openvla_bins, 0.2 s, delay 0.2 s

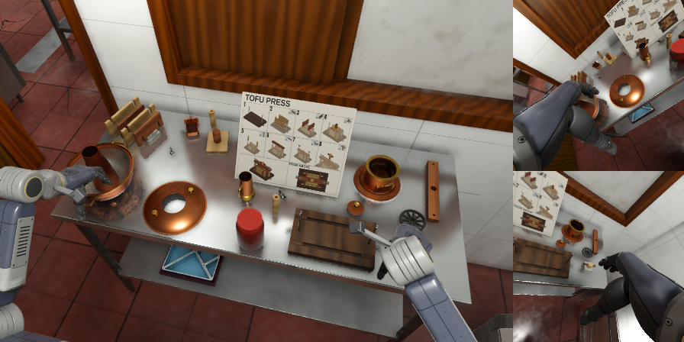R 313 192 851, 1 59 81, 60 -65 47, 96, tips 15 -12 123, 21 106 124, 4 106 125, -13 107 122, -28 104 102. L -420 71 959, 2 62 79, -28 76 -59, 96, tips 15 12 123, 23 -106 124, 6 -106 125, -10 -40 66, -22 -39 60. Base. Camera 1179, -2 -61 -79

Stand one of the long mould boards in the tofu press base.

127 128 128 128 128 128 255 128 128 128 128 128 128 128 128 128 128 128 128 128 128 128 127 128 129 128 128 128 255 128 128 128 128 128 128 128 128 128 128 128 128 128 128 128 135 150 125
